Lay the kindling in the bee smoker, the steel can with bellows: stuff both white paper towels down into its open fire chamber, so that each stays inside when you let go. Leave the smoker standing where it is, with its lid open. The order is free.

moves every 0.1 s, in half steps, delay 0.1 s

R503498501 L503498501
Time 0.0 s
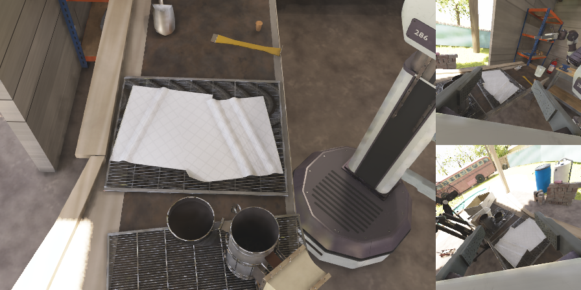C558 R524639492450529419417511555104e597666567 L595660348427510567568504573104e697683323

R499506494
R494518481500502500500
R487538460502502499500
R480554443502504499500
R472566431504504498500
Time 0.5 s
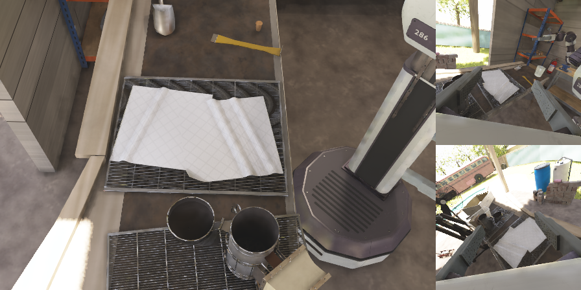C558 R522644487449530419418511556104e596667566 L595660348427511567568504573104e697683323

R470572426504506498500
R472574425503506497500
R472574425501506497500e459516485
R472574425502504499500e450512480
R471574423504504498500e443506479
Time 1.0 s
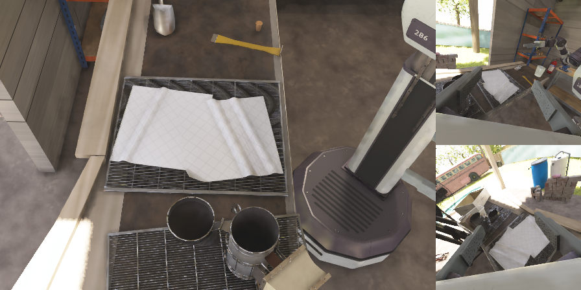C558 R514662468446533422421511560104e587671563 L595660348427511567568503573104e697683323

R471576423504506498500
R471578423503506497500
R473578427503508497500
R475580428505510496500
R481586432507512495500
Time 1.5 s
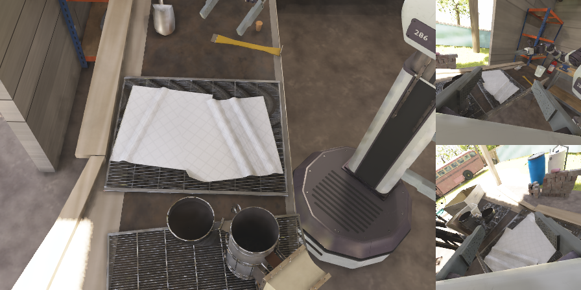C558 R506682448444536426424512564104e573671558 L595660348427511567568503573104e697683323

R488590438508516494500e413446455
R495596443512520493500e396424436
R502602454514524492500e384414413
R511606460515526489500e382430383
R519608468516530487500e387466366 Le497500499
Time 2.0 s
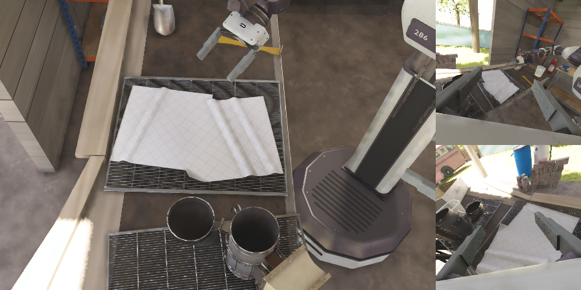C558 R504705434436546439436510576104e550656545 L595660348427511567568503573104e697683323

R521588473514526487500e413494381
R521560482509516492500
R515536494507510495500
R513528499505508496500
R512528497505508496500
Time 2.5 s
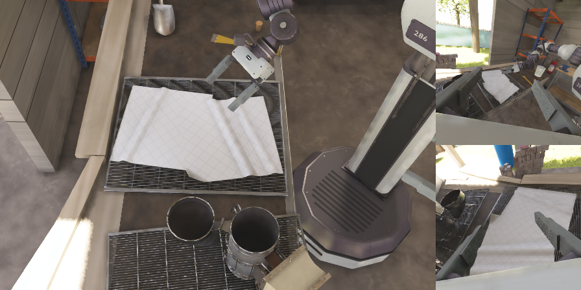C558 R508722428431557455450507586104e532653521 L595660347427511567568503573104e697683323

R513534494507508495500e463478409
R512534493507510495500e458462368
R507530497507510495500e462446336
R505526502507510497500e477446312
R500522504506510499500e494462315
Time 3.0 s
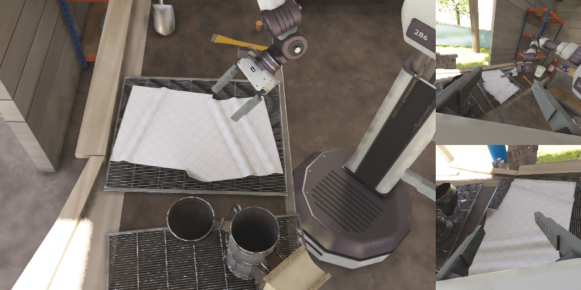C558 R511729426431561462456506589104e524646496 L595660347427511567568503573104e697682324

R498520501506510499500e508478333
R500522500506510498500e514494367
R503522501507510497500
R506524499507510497500
R510528498507512497500e522516421
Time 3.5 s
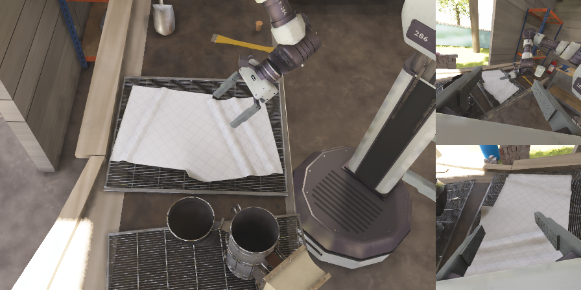C558 R511735425430564469462503592104e525641461 L595660347427510567568503573104e697683323

R511534495507514495500e521518428
R514532496505512496500
R511520500
R505504502502502499500
hold
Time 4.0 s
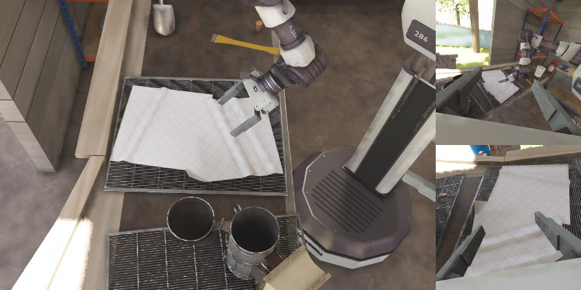C558 R513741424429567477469500595104e529645446 L595660347427510567568503573104e697683323

hold
hold
hold
hold
R506498504
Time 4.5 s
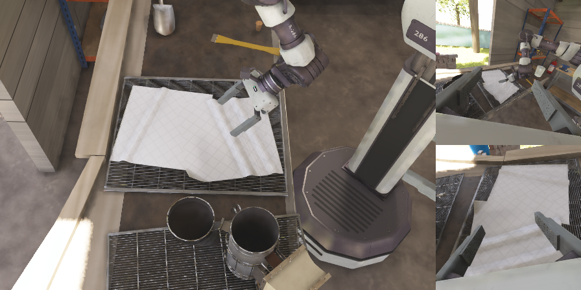C558 R513742424430567477469500595104e529645446 L595660347427510567568503573104e697683323

hold
R504498505
hold
hold
R503514501
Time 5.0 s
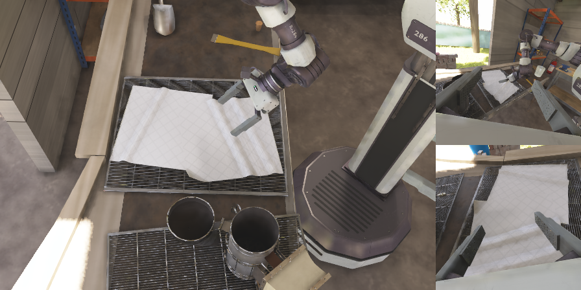C558 R514741424430567478469500595104e529645446 L595660347427510567568503573104e697683323

R502530499
R501554497
R498564496e485564537
R499562498500498500500e484564553
R498550501e486550554
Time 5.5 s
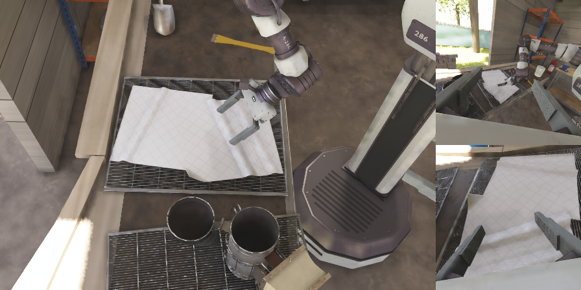C558 R513752423429567478470500595104e528654448 L595660347427510567568503573104e697683323

R500536500e491532539
R502524499e496520526
R504512498
hold
hold
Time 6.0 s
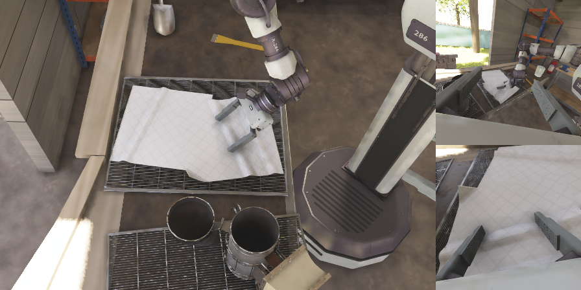C558 R512760423429567477469499595104e526663457 L595660347427510567568504573104e697683324

hold
hold
R503502503
R503508503e499508507
Re498508510
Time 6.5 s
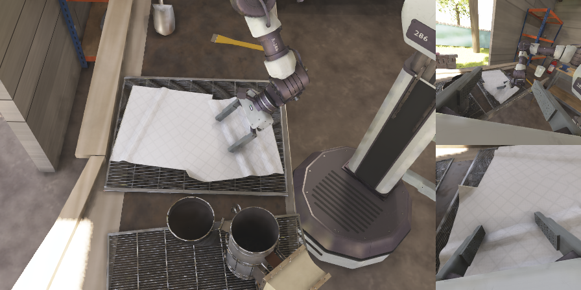C558 R512760423429567477469500595104e526662457 L595660347427510567568503573104e697683324

hold
L499500503
hold
hold
R501506502501500497490
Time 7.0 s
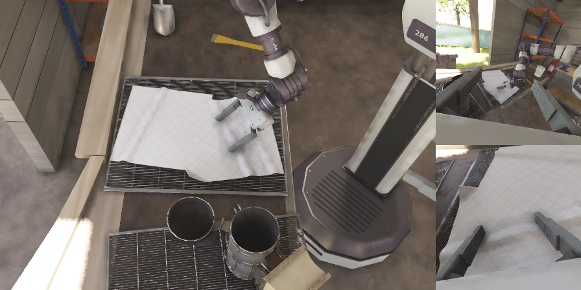C558 R512760423429566477469500595103e526664459 L595660347427510567568504573104e697683324

R499508503501500497490e498500512
R498510501501500497490e498504516
R498510501501500497490e498506516
R499510503501500497490e500504511
R497512503501500497490e500504511
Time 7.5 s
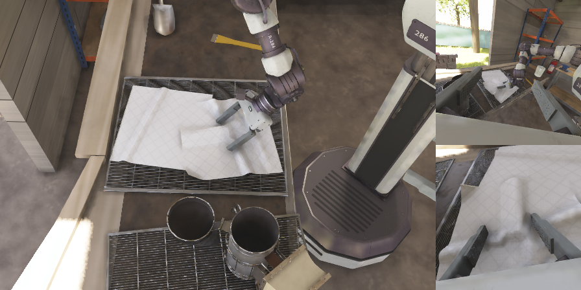C558 R511761422429567476469500595086e525664462 L595660347427510567568504573104e697683323

R497512503501500497490e500502511
R499512503501500497490e500502509
R498514501501500497490e501504508
R499514503501500497490e501504506
R497514503501500497490e501504508
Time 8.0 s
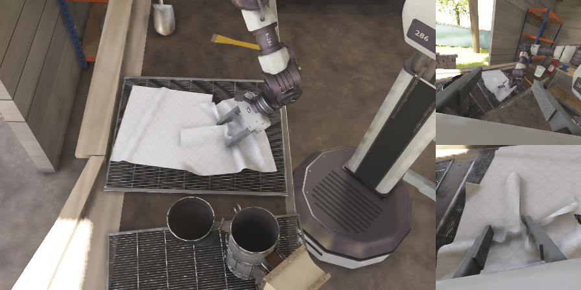C558 R510762422429566476469500595061e525665465 L596660347427510567568504573104e697683323

R497516503501500497490e501506508
R497516503501500497490e501506506
R497516503501500497490e500504504
R499516503502500495490e502504506
R502514504502500495490e503506507
